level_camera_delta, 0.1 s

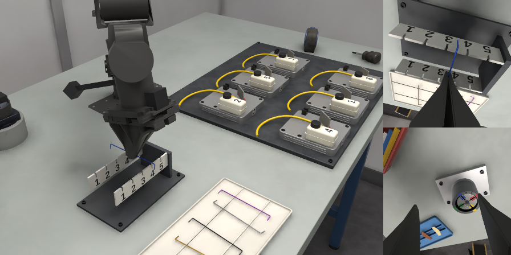R -281 360 225, 4 100 -6, 67 2 75, 75. L -100 401 546, 16 96 -22, 57 9 81, 0. Camera 483, 0 54 84, 100 -1 0

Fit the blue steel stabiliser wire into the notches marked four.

R500500500 L507506510500500500499
